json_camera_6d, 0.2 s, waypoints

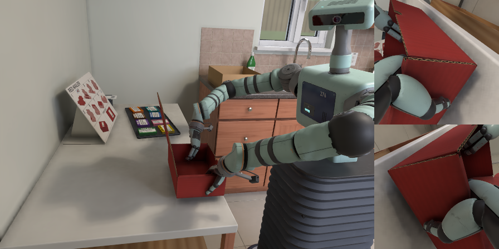R 1 134 1092, -48 82 31, 14 42 -90, 4, tips 13 32 103, 18 48 104, 4 49 103. L 65 218 877, -46 87 17, 25 31 -91, 4, tips 12 -30 103, 18 -45 103, 3 -47 103. Base. Camera 1359, 5 -93 -36
{"right": {"position": [0.001, 0.134, 1.092], "rotation": [0.867, 0.386, 0.314, 0.137, 0.421, -0.897], "gripper": 0.004, "thumb": [0.013, 0.032, 0.103], "index": [0.018, 0.048, 0.104], "middle": [0.004, 0.049, 0.103]}, "left": {"position": [0.065, 0.218, 0.877], "rotation": [0.850, 0.378, 0.367, 0.255, 0.315, -0.914], "gripper": 0.004, "thumb": [0.012, -0.030, 0.103], "index": [0.018, -0.045, 0.103], "middle": [0.003, -0.047, 0.103]}, "base": [0.000, 0.000, 0.000]}

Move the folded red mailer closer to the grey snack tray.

{"right": {"position": [0.002, 0.134, 1.089], "rotation": [0.866, 0.387, 0.316, 0.138, 0.424, -0.895], "gripper": 0.000, "thumb": [0.017, 0.062, 0.087], "index": [0.017, 0.029, 0.095], "middle": [0.004, 0.042, 0.100]}, "left": {"position": [0.066, 0.219, 0.876], "rotation": [0.850, 0.379, 0.367, 0.252, 0.319, -0.914], "gripper": 0.000, "thumb": [0.018, -0.060, 0.087], "index": [0.016, -0.029, 0.095], "middle": [0.004, -0.039, 0.099]}, "base": [0.005, -0.017, 0.010]}
